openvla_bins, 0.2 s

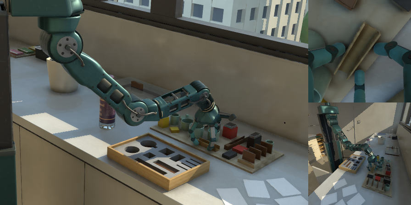R 200 156 1821, -3 92 39, -68 27 -68, 52, tips 0 -34 152, 29 17 153, -30 17 152. Base. Camera 1663, 7 -94 -35

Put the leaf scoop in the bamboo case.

128 128 128 128 128 128 54 128 132 128 124 126 128 132 126 128 128 128 128
